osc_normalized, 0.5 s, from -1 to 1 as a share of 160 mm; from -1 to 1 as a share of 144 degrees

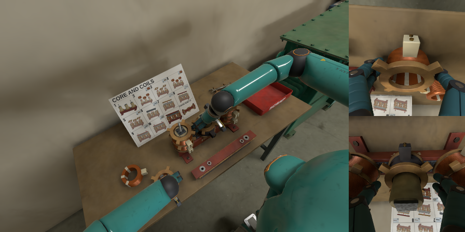R 504 -6 136, 38 -1 -92, -1 100 -1, 111, tips 0 -65 145, 12 63 147, -12 64 147. L 407 291 26, 37 1 -93, 0 100 1, 103, tips 0 62 145, 12 -56 147, -12 -60 147. Base. Camera 153 271 755, 60 -22 -77, -52 -84 -16

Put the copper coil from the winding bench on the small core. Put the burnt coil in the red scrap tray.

[-0.004, -0.002, -0.196, 0.003, 0.000, 0.003, -0.77, 0.000, 0.000, 0.000, 0.000, 0.000, 0.000, 0.000, 0.000, 0.000, 0.034, 0.023, 0.437, 0.000, -0.001, 0.017, -0.77, 0.000, -0.008, 0.001, 0.000, 0.000, 0.000, 0.000, 0.007, 0.001, 0.000, 0.000, 0.000]
